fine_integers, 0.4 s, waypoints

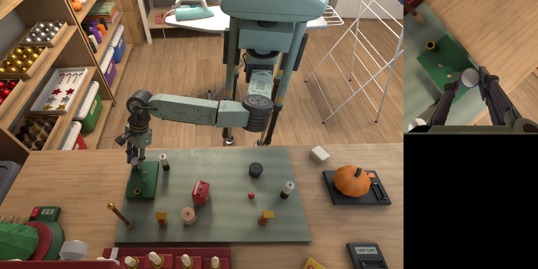R 715 -397 933, 34 -18 -92, -46 -89 0, 33. Camera 1089 -25 1651, -59 -18 -78, -23 97 -4
71513,-39718,93318,29060,-7113,5821,3325

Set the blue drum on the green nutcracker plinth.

71333,-39735,93446,29162,-7309,6979,2270
